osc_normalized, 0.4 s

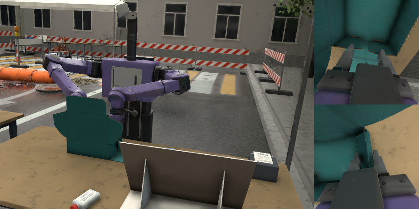R 537 -116 833, 28 6 -96, 2 -100 -6, 33. L 518 102 872, 1 0 -100, -100 1 -1, 62. Base. Camera 1731 596 1388, -94 -23 -25, -25 97 6

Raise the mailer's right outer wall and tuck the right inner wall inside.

[0.014, -0.021, -0.070, -0.054, -0.023, -0.019, 0.99, 0.000, 0.000, 0.000, 0.000, 0.000, 0.000, -0.36, 0.000, 0.000, 0.000]
